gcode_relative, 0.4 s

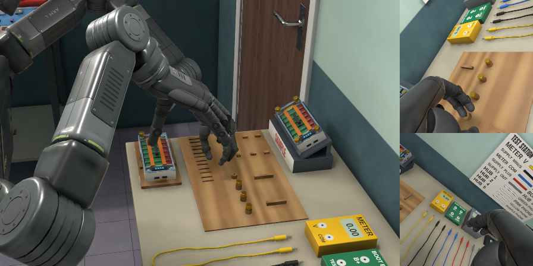R 435 -229 357, 0 0 -100, 100 0 0, 96, tips 15 -12 123, 21 106 124, 4 106 125, -13 107 122, -28 104 102. L 567 118 70, -1 -1 -100, -78 63 0, 22, tips 15 -29 124, 24 -65 125, 6 -66 125, -10 -40 66, -21 -39 60. Base. Camera 300 -1028 856, 16 84 -52, 98 -19 0

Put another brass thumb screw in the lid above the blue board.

T1 G91 G1 X-0.1 Y-0.6 Z-0.1
T2 G91 G1 X35.2 Y-40.4 Z-9.6 A0.2 B-0.4 C18.5 S21.6
